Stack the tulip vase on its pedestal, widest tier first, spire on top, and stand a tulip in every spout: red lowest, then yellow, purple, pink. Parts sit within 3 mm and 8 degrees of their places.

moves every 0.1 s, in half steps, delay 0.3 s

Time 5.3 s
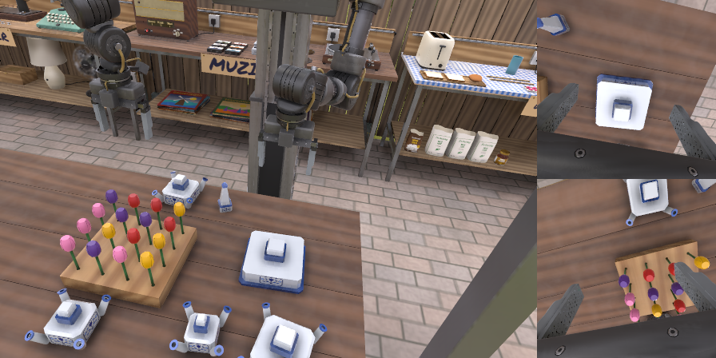C537 R416608436500600500598500478110e374514472 L516620424500600500598500478110e556589487

hold
B500500503
B501500511
B501500522
R502500498 B502500534
R504500497 L504500499 B503500544
B504500553
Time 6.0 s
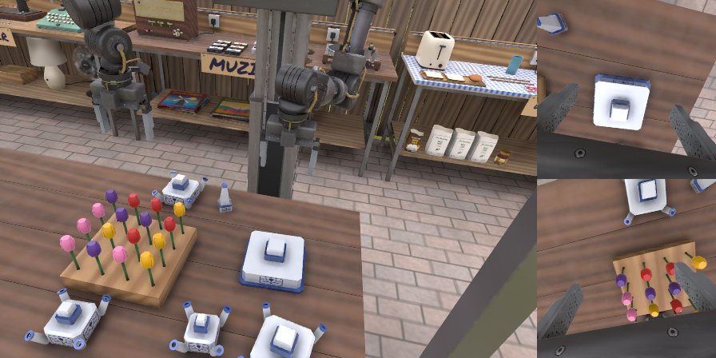C537 R418608434500600500598500480110e375514470 L518620425500600500598500480110e557589487

B504500561
B504500568
R502498500 L502500502 B504500572
B505500576
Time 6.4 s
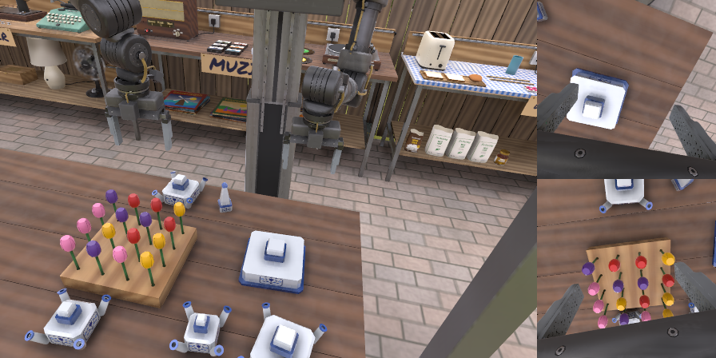C537 R434608420500600500600500494110e385514453 L534620425500600500600500494110e563589492

B505500579
R502500500 B505500580
B505500579
B505500578
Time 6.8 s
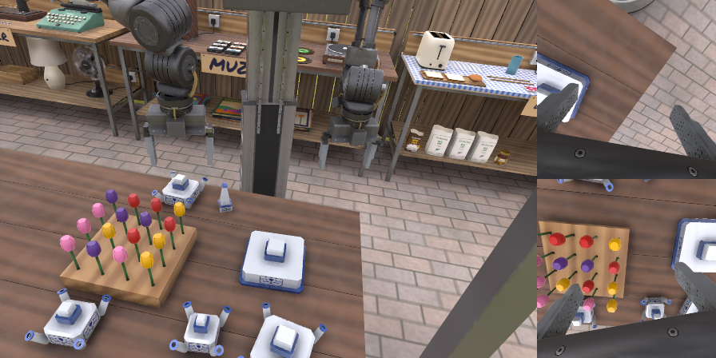C537 R461608404500600500599500516110e406514426 L558620432500600500599500516110e571589503

B504500573
B504500567
B504500559
B504500551
